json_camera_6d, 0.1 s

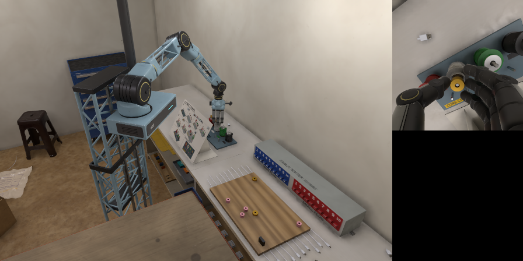R 166 -83 2093, 2 85 53, -10 53 -84, 28, tips 0 -26 176, 30 19 176, 0 25 179, -30 17 176. Base. Camera 1156, -2 -85 -53
{"arm": {"position": [0.166, -0.083, 2.093], "rotation": [0.994, 0.036, -0.099, -0.102, 0.533, -0.840], "gripper": 0.028, "thumb": [0.000, -0.026, 0.176], "index": [0.030, 0.019, 0.176], "middle": [0.000, 0.025, 0.179], "ring": [-0.030, 0.017, 0.176]}, "base": [0.000, 0.000, 0.000]}

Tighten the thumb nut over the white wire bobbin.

{"arm": {"position": [0.164, -0.082, 2.092], "rotation": [0.942, -0.196, 0.273, 0.336, 0.495, -0.801], "gripper": 0.030, "thumb": [0.000, -0.027, 0.176], "index": [0.030, 0.022, 0.176], "middle": [0.000, 0.027, 0.179], "ring": [-0.030, 0.020, 0.176]}, "base": [0.000, 0.000, 0.000]}
